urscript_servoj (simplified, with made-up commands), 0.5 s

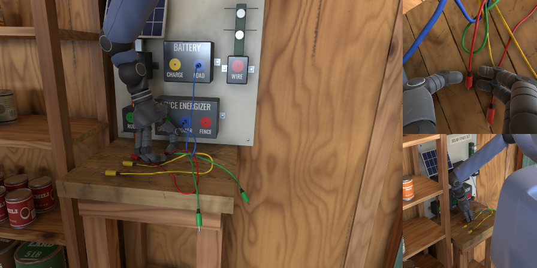R joints 104 -2 -132 89 -67 6 4, 780 15 782, 13 -32 -94, -98 7 -16, 27, tips 0 -26 158, 15 24 160, -15 24 160. Torso joints 675. Camera 160 -465 1093, 83 48 -29, 50 -86 2
servoj([1.8117, -0.0405, -2.3088, 1.5561, -1.1640, 0.1130, 0.0643])
rq_move(209)
set_thumb([0.000, -0.026, 0.158])
set_index([0.015, 0.024, 0.160])
set_middle([-0.015, 0.024, 0.160])
set_torso([0.675])

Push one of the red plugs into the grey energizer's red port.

servoj([1.8104, -0.0364, -2.3108, 1.5584, -1.1615, 0.1087, 0.0630])
rq_move(226)
set_thumb([0.000, -0.021, 0.158])
set_index([0.015, 0.019, 0.160])
set_middle([-0.015, 0.019, 0.160])
